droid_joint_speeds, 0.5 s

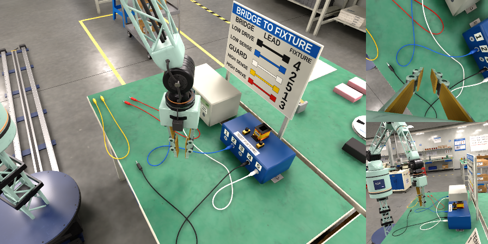R joints -22 59 97 -1 22 -86, 788 306 107, 2 1 -100, 95 31 3, 28. Torso joints 321. Base. Camera 1057 -214 841, -32 63 -71, 89 46 1

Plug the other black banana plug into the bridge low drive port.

[0.01, -0.13, 0.57, -0.01, -0.44, -1.05, 0.84, 0.000, 0.000, 0.000, 0.000]
